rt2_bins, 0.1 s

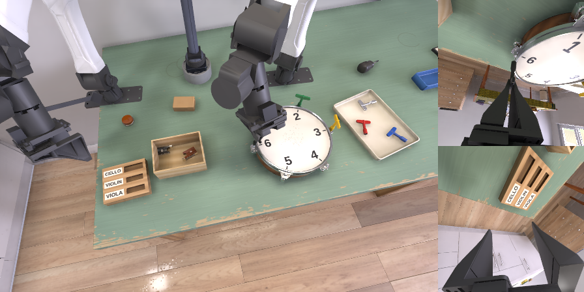R 329 -302 119, 48 2 -87, 57 75 34, 75. L 347 140 127, 51 21 -83, -35 94 2, 6. Camera 596 39 612, -44 1 -90, 11 99 -4

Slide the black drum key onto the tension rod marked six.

0 128 128 128 128 128 128 0 127 128 127 128 127 132 255
